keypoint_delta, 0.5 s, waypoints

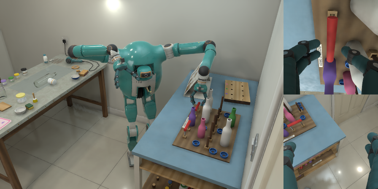R -92 689 1297, 43 65 -63, -83 0 -56, 126, tips 0 -75 146, 12 74 147, -12 74 147. L 385 931 1429, -10 98 -17, 89 1 -45, 38, tips 0 28 146, 12 -27 147, -12 -27 147. Base. Camera 1037, -1 51 86, 100 1 0

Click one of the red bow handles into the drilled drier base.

R500500500t500500500i500500500m500500500 L500517500496499502504500498t500497500i500502500m500502500
